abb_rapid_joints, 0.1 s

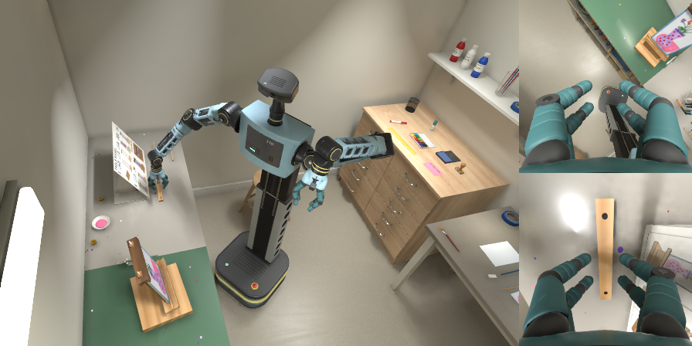R joints -5 60 -29 58 77 -47 14, 277 -567 42, 0 1 -100, 82 -57 0, 37, tips 19 -27 131, 19 26 131, -19 26 131, -19 -26 131. L joints 32 131 4 119 -45 87 -51, 339 335 676, 31 0 -95, 26 -96 9, 36, tips 19 26 131, 19 -26 131, -19 -26 131, -19 26 131. Torso joints 917. Base. Camera 1132 599 1589, -61 -36 -70, -60 79 12
T_ROB_R: MoveAbsJ [-5.1,59.9,-28.6,58.1,77.3,-47.2,14.5], vmax, fine, tool0;
T_ROB_R: g_MoveTo 37.0;
T_ROB_R: Set_thumb [18.8,-26.8,131.3];
T_ROB_R: Set_index [18.6,26.4,131.0];
T_ROB_R: Set_middle [-18.6,26.5,131.3];
T_ROB_R: Set_ring [-18.6,-26.5,131.1];
T_ROB_L: MoveAbsJ [32.0,131.1,3.8,118.9,-45.4,86.7,-50.6], vmax, fine, tool0;
T_ROB_L: g_MoveTo 35.6;
T_ROB_L: Set_thumb [18.7,26.1,130.8];
T_ROB_L: Set_index [18.6,-25.7,130.5];
T_ROB_L: Set_middle [-18.6,-25.7,131.5];
T_ROB_L: Set_ring [-18.6,25.6,131.3];
Set_torso [916.8];
Set_base [0.0,0.0,0.0];

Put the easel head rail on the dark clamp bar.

T_ROB_R: MoveAbsJ [-0.8,54.7,-29.7,50.4,75.5,-46.1,10.7], vmax, fine, tool0;
T_ROB_R: g_MoveTo 36.8;
T_ROB_R: Set_thumb [18.8,-26.9,131.3];
T_ROB_R: Set_index [18.6,26.2,131.2];
T_ROB_R: Set_middle [-18.6,26.7,131.3];
T_ROB_R: Set_ring [-18.6,-26.3,131.5];
T_ROB_L: g_MoveTo 36.3;
T_ROB_L: Set_thumb [18.7,26.3,130.7];
T_ROB_L: Set_index [18.6,-26.8,130.5];
T_ROB_L: Set_middle [-18.6,-25.6,131.5];
Set_base [0.0,0.1,0.0];
